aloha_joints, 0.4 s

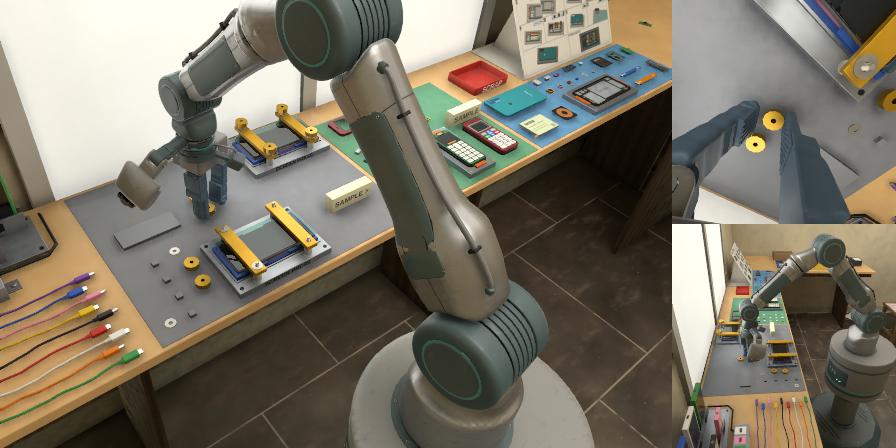R joints 16 35 98 1 47 -15, 580 -153 18, 0 1 -100, 2 100 1, 32. Torso joints 38. Base. Camera 22 474 760, 30 -67 -68, -88 -47 6
[0.275, 0.609, 1.703, 0.013, 0.826, -0.261, 0.35, 0.038, 0.000, 0.000, 0.000]

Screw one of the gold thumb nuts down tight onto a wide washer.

[0.275, 0.617, 1.705, 0.013, 0.817, -0.260, 0.35, 0.038, 0.000, 0.000, 0.000]
